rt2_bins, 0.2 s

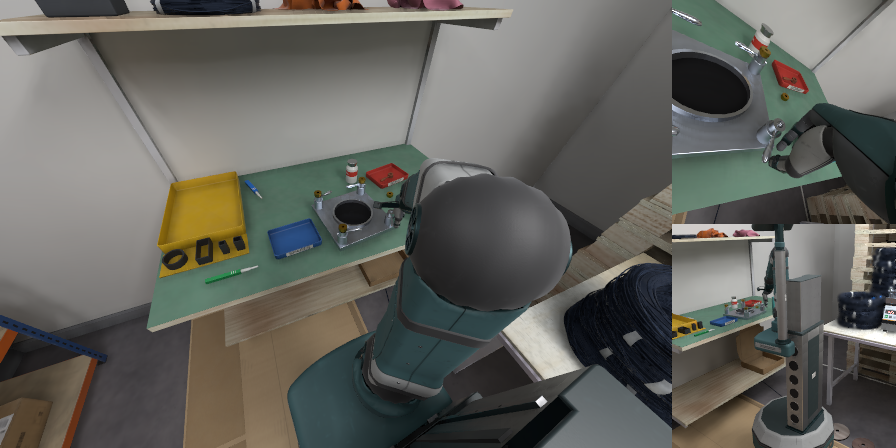R 392 -267 73, 0 0 -100, 76 -65 0, 3, tips 15 33 124, 16 60 125, 6 44 74. Base. Head -26 46. Camera 13 138 593, 63 -30 -72, -43 -90 0

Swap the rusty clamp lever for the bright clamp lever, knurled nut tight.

0 133 141 128 127 127 136 245 128 128 128 128 128 128 128 128 128 128 128 128 128 128
